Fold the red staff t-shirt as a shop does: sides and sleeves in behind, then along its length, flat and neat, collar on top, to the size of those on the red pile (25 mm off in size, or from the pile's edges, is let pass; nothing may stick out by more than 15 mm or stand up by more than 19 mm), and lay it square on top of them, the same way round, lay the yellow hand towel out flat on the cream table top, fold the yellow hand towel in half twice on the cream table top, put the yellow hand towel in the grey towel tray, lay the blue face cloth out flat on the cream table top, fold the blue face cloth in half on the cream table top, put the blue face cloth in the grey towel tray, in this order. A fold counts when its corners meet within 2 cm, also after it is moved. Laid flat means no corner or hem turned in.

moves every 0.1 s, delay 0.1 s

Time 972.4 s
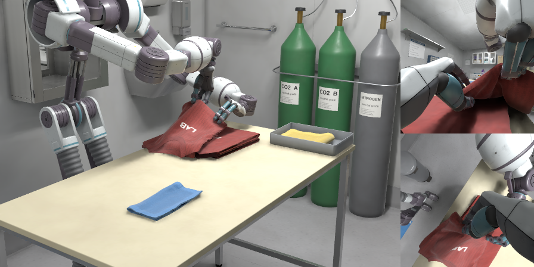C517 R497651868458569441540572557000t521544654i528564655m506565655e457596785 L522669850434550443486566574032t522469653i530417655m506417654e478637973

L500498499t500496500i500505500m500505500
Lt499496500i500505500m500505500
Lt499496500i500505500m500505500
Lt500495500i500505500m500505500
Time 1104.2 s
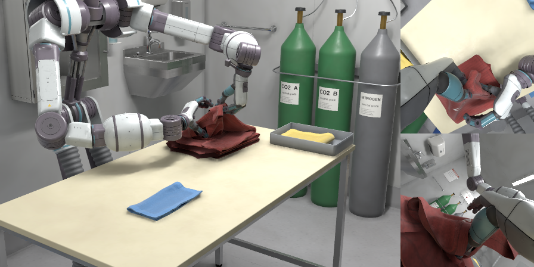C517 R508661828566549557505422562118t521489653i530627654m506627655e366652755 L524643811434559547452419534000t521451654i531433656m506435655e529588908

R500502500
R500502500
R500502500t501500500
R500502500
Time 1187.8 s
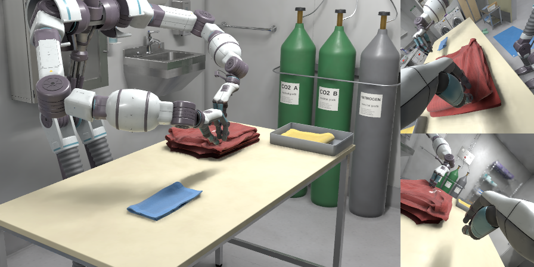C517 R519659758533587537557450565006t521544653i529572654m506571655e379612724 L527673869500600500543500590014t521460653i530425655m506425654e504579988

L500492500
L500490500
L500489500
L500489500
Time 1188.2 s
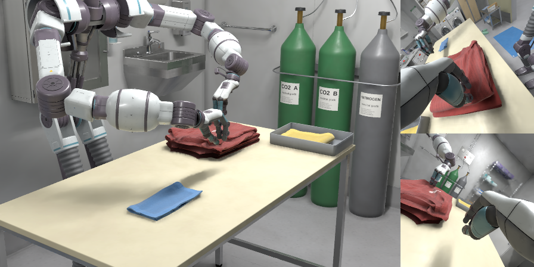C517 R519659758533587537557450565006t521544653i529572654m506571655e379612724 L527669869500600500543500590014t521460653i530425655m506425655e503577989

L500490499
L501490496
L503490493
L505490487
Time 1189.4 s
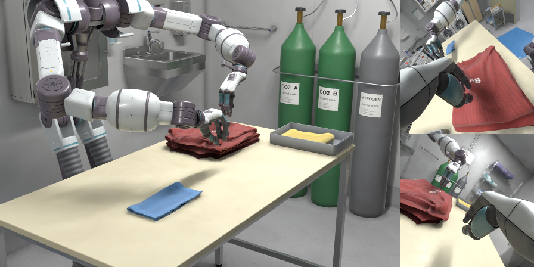C517 R519659758533587537557450565006t521544653i529572654m506571655e379612723 L534656848500600500544500590014t521460653i530425655m506425655e512582975

L505501477
L504501476500498499500
L504502476500497499500
L504503476500497500500
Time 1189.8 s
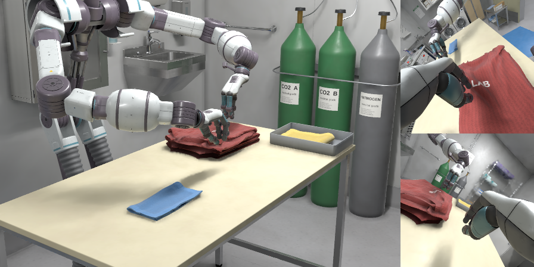C517 R519659758533587537557450565006t521544653i529572654m506571655e379612723 L536657836501600500541500591014t522460653i530425655m506425655e517586964

L503504477499497500500
L503505480499497499500
L502505484500497500500
L501504489500497500500e503500490
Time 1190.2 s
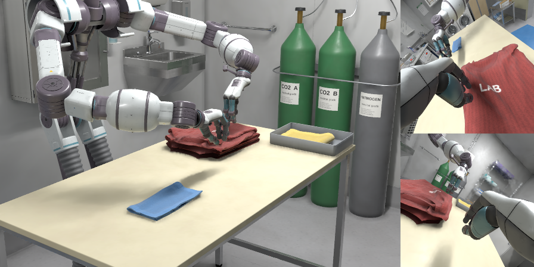C517 R519659758533587537557450565006t521544653i529572654m506571655e379612723 L537658828500600500538500593014t522460653i530425655m506425655e519589958

L501505492
L500505496
L499508499500501500500
L500507500
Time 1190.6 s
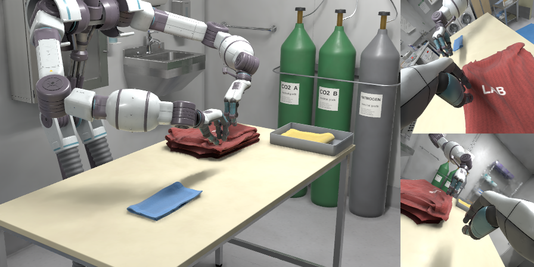C517 R519659758533587537558450565006t521544653i529572654m506571655e379611724 L537661825500600500536500593014t522460653i530425655m506425655e520589955

L500508500500502500500
L500509501500503500500
L500509500500503500500
L501509500500502500500
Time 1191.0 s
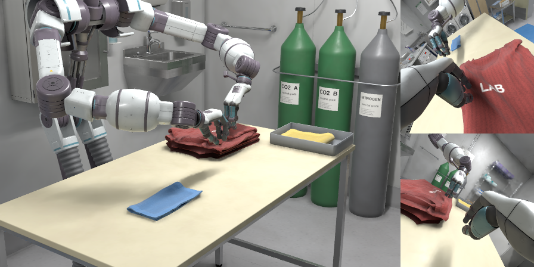C517 R519659758533587537557450565006t521544653i529572654m506571655e379611724 L537664825500600500539500592014t522460653i530425655m506425655e520591954

L500509500500502500500
L500508500500503500500
L500507500
L500505500500502500500
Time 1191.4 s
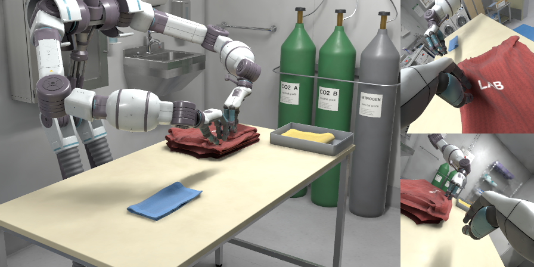C517 R519659758533587537557450565006t521544653i529572654m506571655e379611724 L537668825500600500542500591014t522460653i530425655m506425655e520593952

L500503500
hold
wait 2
L500501500
hold
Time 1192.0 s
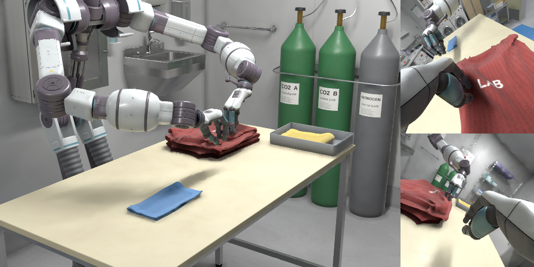C517 R519659758533587537557450565006t521544653i529572654m506571655e379611724 L537669825500600500544500590014t522460653i530425655m506425655e520594952

L500502500
L500502500
L500503500
L500503500
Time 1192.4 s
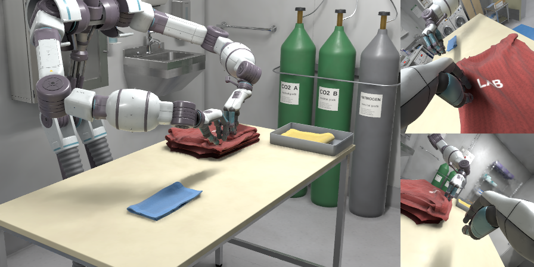C517 R519659758533587537557450565006t521544653i529572654m506571655e379611724 L537670825500600500544500590014t522460653i530425655m506425655e520594952

L500503500
L500503500
L500503500
L500503500
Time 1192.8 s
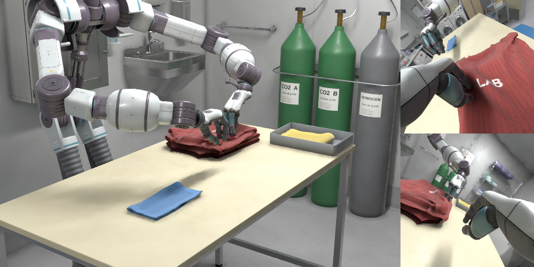C517 R519659758533587537557450565006t521544653i529572654m506571655e379611724 L537671825500600500544500590014t522460653i530425655m506425655e520595952

L500503500
L500503500
L500504500
L500504500
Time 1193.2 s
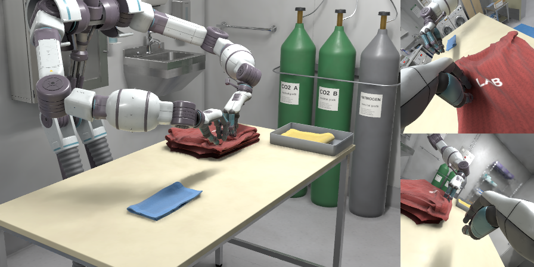C517 R519659758533587537557450565006t521544653i529572654m506571655e379611724 L537673825500600500544500590014t522460653i530425655m506425655e519596951

L500500500
Lm500499500
Li500499500
Lm500499499
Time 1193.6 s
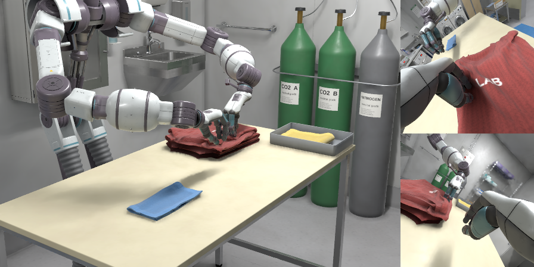C517 R519659758533587537557450565006t521544653i529572654m506571655e379611724 L537673825500600500544500590014t522460653i530425655m506425655e519596951

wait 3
L501500499m500500501
hold
L501500499
L502500498
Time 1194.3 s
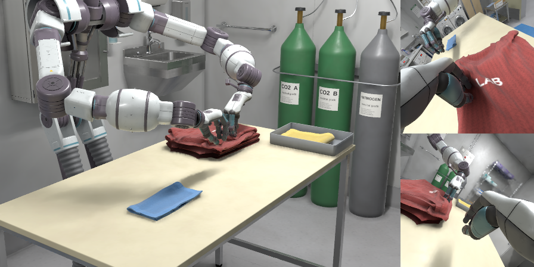C517 R519659758533587537557450565006t521544653i529572654m506571655e379611724 L538673825500600500544500590014t522460653i530425655m506425654e519596951

L503500497
L503500498
L503500498
L503500497
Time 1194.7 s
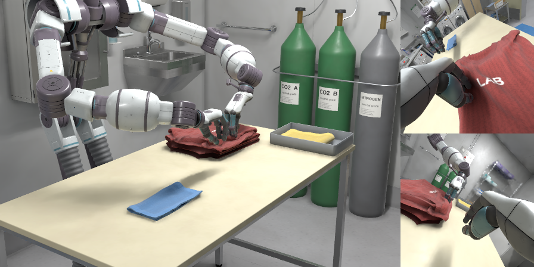C517 R519659758533587537557450565006t521544653i529572654m506571655e379611724 L539673824500600500544500590014t522460653i530425655m506425655e520596950

L503501497
L503501497
L503500497t499500500
L503500497i500500499
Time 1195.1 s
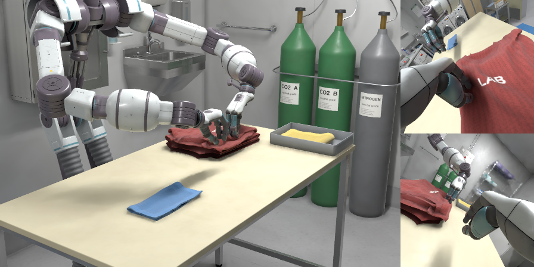C517 R519659758533587537557450565006t521544653i529572654m506571655e379611724 L540673823500600500544500590014t522460653i530425655m506425654e520596949

L502500497
L502500498t499499500
L503500498i500500501
L503500498
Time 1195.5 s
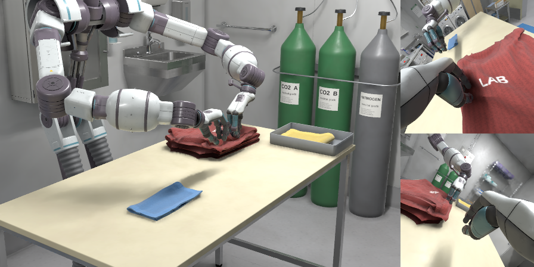C517 R519659758533587537557450565006t521544653i529572654m506571655e379611724 L541673822500600500544500590014t521460653i530425654m506425655e520597947

L502500498
hold
L501501499
hold
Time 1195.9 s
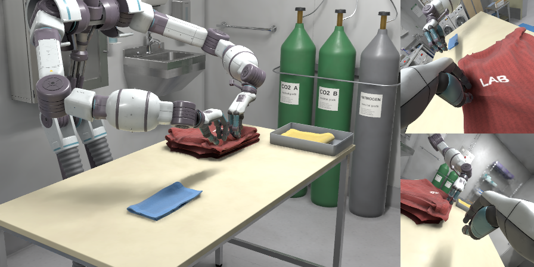C517 R519659758533587537557450565006t521544653i529572654m506571655e379611724 L542673821500600500544500590013t521459653i530425655m506425655e521597947

hold
L500500500i500499500
hold
L500499500t500503500i500497500m500498500
R499500499 L500498500t500507500i500493500m500494500
R499500498 L500496500t500512500i500489500m500491500
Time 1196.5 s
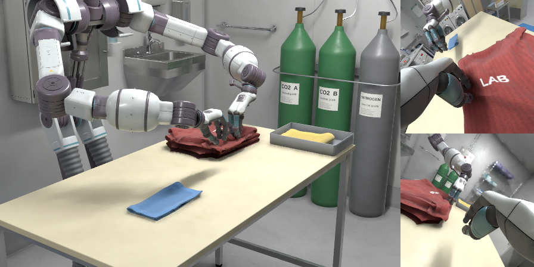C517 R519659758533587537557450565006t521544653i529572654m506571655e379611724 L542672821500600500544500590019t521462653i530422655m506422655e521597946

R498500497 L500494500t500515499i500489500m500490500
R497500497 L500492500t500513500i500490500m500489500
R496500496 L500491500t500509500i500491500m500489500
R495500494 L500490500t500508500i500491500m500489500
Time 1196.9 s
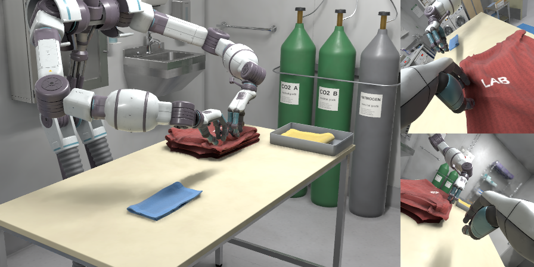C517 R518659757533587537557450565006t521544653i529572654m506571655e378611723 L542669821500600500544500590046t521476653i530410655m506410655e521596947

R494500493 L500490500t500505500m500493500
R494500493 L500490500500499500500
R495500494 L501491499501498500500
R495500494 L502490497502497499500i500499500
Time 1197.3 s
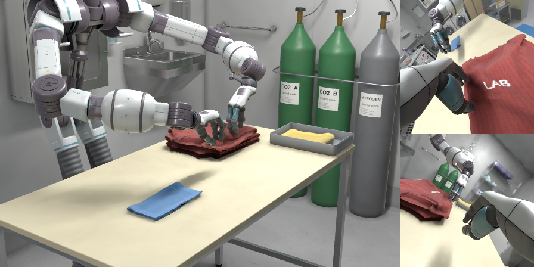C517 R516659754533587537557450565006t521544653i529572654m506571655e376611723 L542665821500600500543500590059t521482653i530403655m506402655e521594948

R494500493 L503490495503494499500
R494500492 L504489494504491499500e505489495
R494500493 L504489493505490499500
R494500494 L505488491506488498500
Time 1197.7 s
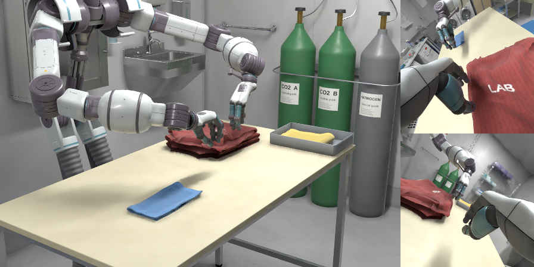C517 R514659751533587537557450565006t521544653i529572654m506571655e374611722 L543661819501600505533494594060t521482653i530402655m506401655e523591946

R494501495 L505489490507487498500
R495500495 L506489490507486498500
R497500495 L506490490507485498500
R498500496e498497498 L506491490507485499500
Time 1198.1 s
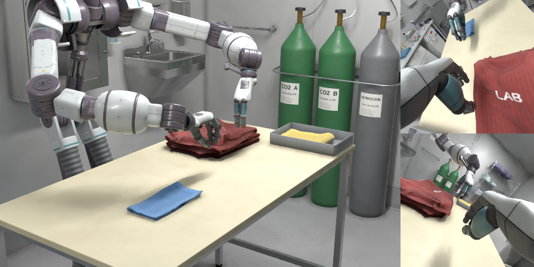C517 R511659749533587537557450565006t521544653i529572654m506571655e372611722 L546656815501599516513484598060t521482653i530402655m506401655e525587941

R498500498e498497498 L505492490508485499500
Re498498499 L504495491508486499500
L503496491507487499500
L502498492506487500500
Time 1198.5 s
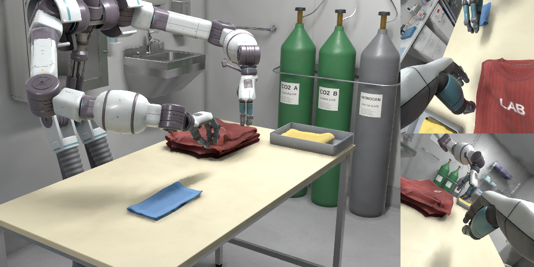C517 R511659748533587537557450565006t521544653i529572654m506571655e371610721 L548653812497596527491473596060t521482653i530402655m506401655e527585934

L501499492506488501500
L500501492506488501500
L499502491507488502500e503496480
L498503490507487503500e503496478
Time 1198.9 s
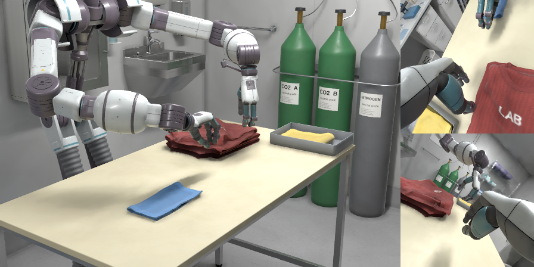C517 R511659748533587537557450565006t521544653i529572654m506571655e371610721 L548653809490593535474464590060t521482653i530402655m506401655e529584926

L498502489507486503500
L497504489507486503500
L497504489507487503500
L497504489507487504500
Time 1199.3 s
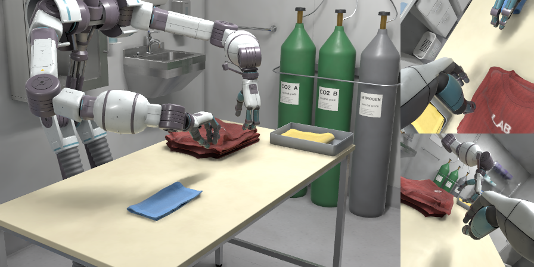C517 R511659748533587537557450565006t521544653i529572654m506571655e371610721 L546654804477588541459453578060t521482653i530402655m506401655e530583916

L497505489507487504500
L497505489507487504500
L496505490507488504500
L496505491506490504500
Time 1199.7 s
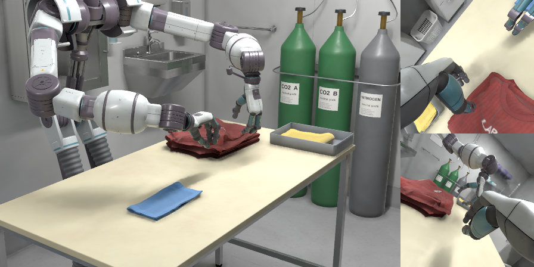C517 R511659748533587537557450565006t521544653i529572654m506571655e371610721 L544656800462582544448442563060t521482653i530402655m506401655e529585906

L497506492505491503500
L498506493504492503500
L498505495503493503500
L498505497503494503500
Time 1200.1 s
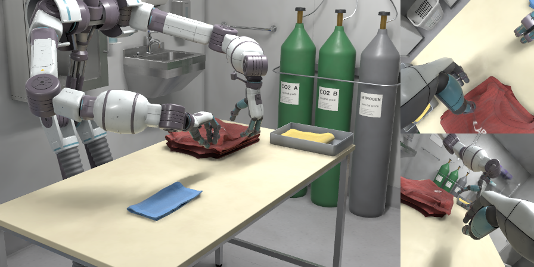C517 R511659748533587537557450565006t521544653i529572654m506571655e371610721 L542658796452576544444435551060t521482653i530402655m506401655e528586898

L497506498502496502500
L496507499502497502500
L494507501502497502500e500501499
L493507503501497502500e500501502
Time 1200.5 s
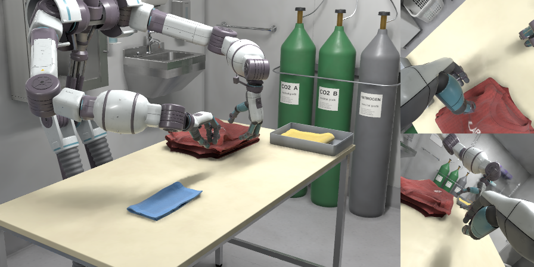C517 R511659748533587537557450565006t521544653i529572654m506571655e371610721 L541660796446573543443431545060t521482653i530402655m506401655e527588895

L493508504501497501500
L492508504501497501500
L492508504501498501500
L493506503501499501500
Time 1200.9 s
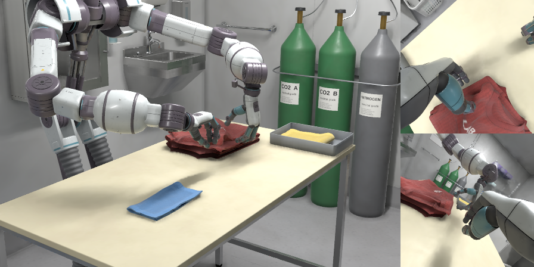C517 R510659748533587537557450565006t521544653i529572654m506571655e371610721 L537664797443571542443429542060t521482653i530402655m506401655e527589896

L495504502
L497503501500499501500
hold
hold
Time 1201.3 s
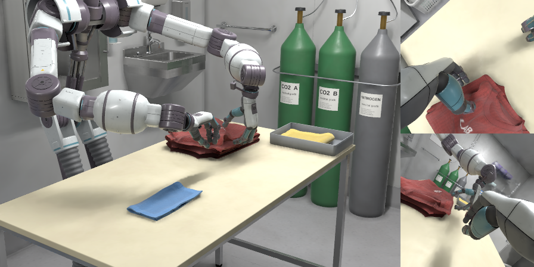C517 R511659748533587537557450565006t521544653i529572654m506571655e371610721 L535665798442570541443428540060t521482653i530402655m506401655e527591897

L497500500
L493501500
L489501500501501500500
L487501500
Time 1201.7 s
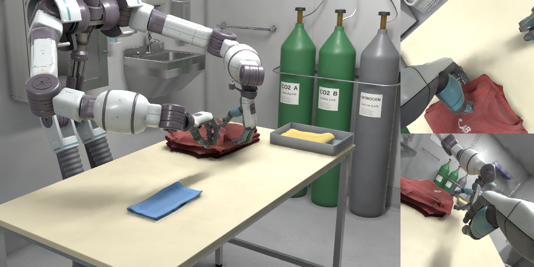C517 R511659748533587537557450565006t521544653i529572654m506571655e371610721 L533666798442570541443428540060t521482653i530402655m506401655e527591898

L489501500
L492501501
L495500501
L495500502
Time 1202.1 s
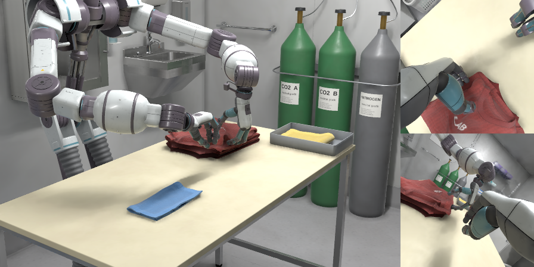C517 R511659748533587537557450565006t521544653i529572654m506571655e371610721 L529666798442570542443428540060t521482653i530402655m506401655e527592898

L494500504
L494500505
L493499505
L492499505
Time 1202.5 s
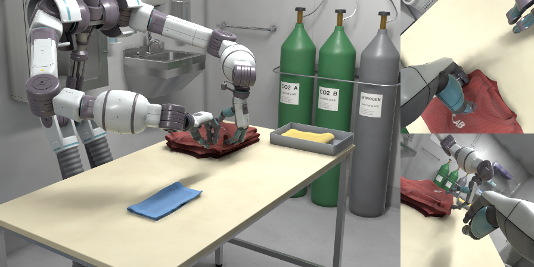C517 R511659748533587537557450565006t521544653i529572654m506571655e371610721 L526666800442570542443428540060t521482653i530402655m506401655e527592900

L491500506
L491500506e501498507
L491500507e501498507
L491500507e501499508
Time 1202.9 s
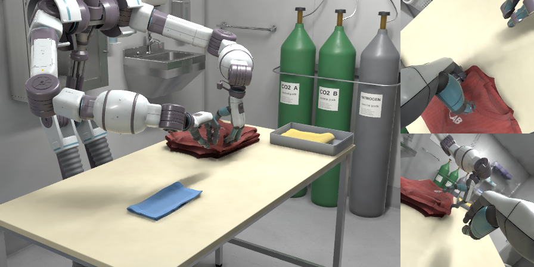C517 R511659748533587537557450565006t521544653i529572654m506571655e371610721 L522666802442570542443428540060t521482653i530402655m506401655e527592903

L491501506
L491500505
L493499505
L493499505
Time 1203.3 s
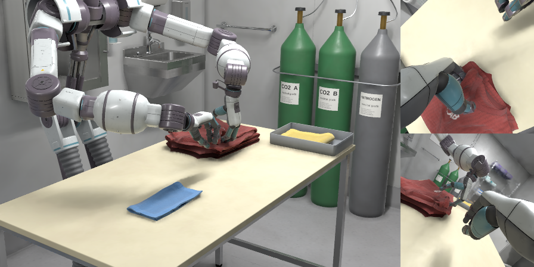C517 R511659748533587537557450565006t521544653i529572654m506571655e371610721 L519666805442570542443428540060t521482653i530402655m506401655e527592906

L494500504
L495500503
L496500500
L497499498
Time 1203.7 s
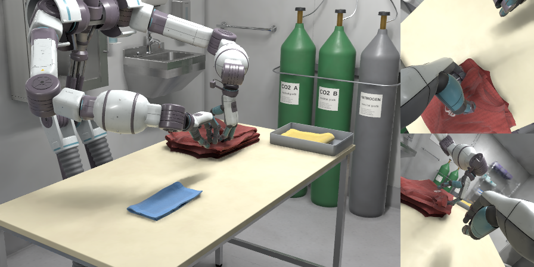C517 R511659748533587537557450565006t521544653i529572654m506571655e371610721 L516666807442570542443428540060t521482653i530402655m506401655e527592908

L497499496
L497499495
L496499495
L495499495
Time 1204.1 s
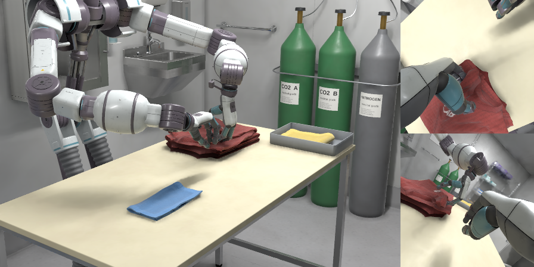C517 R511659748533587537557450565006t521544653i529572654m506571655e371610721 L515665805442569542443428540060t521482653i530402655m506401655e527593907

L495499494
L495499494
L494499494
L494499493
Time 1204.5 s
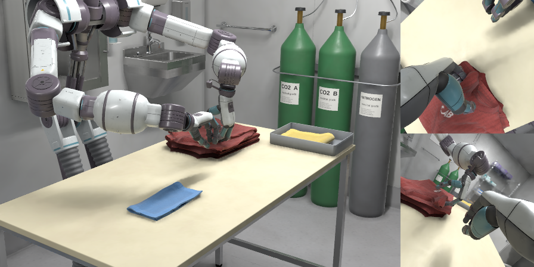C517 R511659748533587537557450565006t521544653i529572654m506571655e371610721 L513665802442569542443428540060t521482653i530402655m506401655e527593905

L494499494
L495499494
L496499495
L496499495
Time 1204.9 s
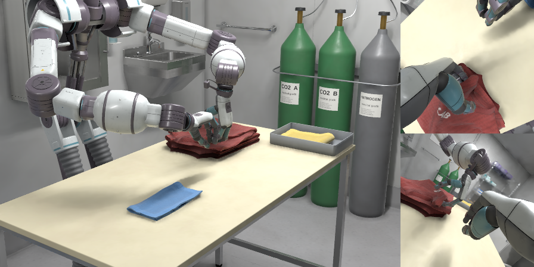C517 R511659748533587537557450565006t521544653i529572654m506571655e371610721 L510664799442569542443428540060t521482653i530402655m506401655e526593902

L496499496
L497500497
hold
hold
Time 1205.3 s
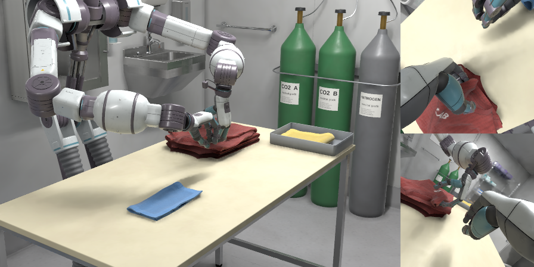C517 R511659748533587537557450565006t521544653i529572654m506571655e371610721 L509664798442570542443428540060t521482653i530402655m506401655e526594901

hold
L500502501499500500500t500496500i500503500m500504500
L499504502499500499500t500495500i500505500m500505500
L499504502499500499500t500495500i500505500m500505500
L500503501499500499500t500496500i500505500m500505500e501497503
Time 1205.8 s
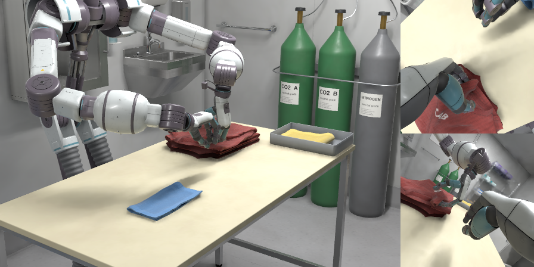C517 R511659748533587537557450565006t521544653i529572654m506571655e371610721 L509665799442570542443429541053t521479653i530405655m506405655e526594902

L501502500498500498500t500496500i500505500m500505500
L501502500i500505500m500505500
L501503500499500499500t500496500i500505500m500505500
L501503500499500499500t500496500i500505500m500505500
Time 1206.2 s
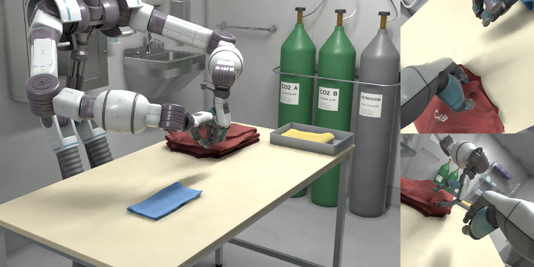C517 R510659748533587537557450565006t521544653i529572654m506571655e371610721 L509667799444572540441431542043t521475653i530412655m506412655e526593903

L501502500499500498500t500496500i500505500m500505500
L501502500499500498500t500496500i500505500m500505500
L501502500t500496500i500505500m500505500
L501502500t500496500i500505500m500505500
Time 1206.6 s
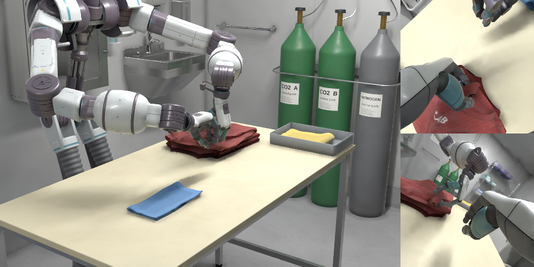C517 R511659748533587537557450565006t521544653i529572654m506571655e371610721 L510668798446574539440433544030t522469653i530419655m506419655e526594903

L502502500t500496500i500505500m500505500
L502502499t500495500i500505500m500505500
L502502498t500495500i500505500m500506500
L501502498t500495500i500505500m500506500
